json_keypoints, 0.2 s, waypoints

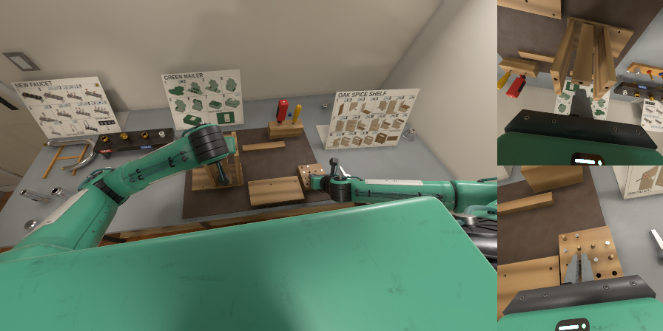R 441 -366 68, 66 -1 -75, -2 -100 -1, 6. L 481 37 306, 57 -1 -82, 1 100 0, 0. Base. Head -9 58. Camera 122 -12 761, 52 -8 -85, -15 -99 0
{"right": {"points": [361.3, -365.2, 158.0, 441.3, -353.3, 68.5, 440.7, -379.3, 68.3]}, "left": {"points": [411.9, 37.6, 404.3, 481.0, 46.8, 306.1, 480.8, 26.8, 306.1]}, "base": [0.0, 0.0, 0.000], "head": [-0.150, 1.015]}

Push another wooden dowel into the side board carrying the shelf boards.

{"right": {"points": [361.0, -366.5, 157.7, 441.1, -356.3, 68.3, 440.9, -376.3, 68.2]}, "left": {"points": [411.0, 38.1, 399.3, 480.4, 46.9, 301.3, 480.1, 26.9, 301.4]}, "base": [0.0, 0.0, -0.001]}
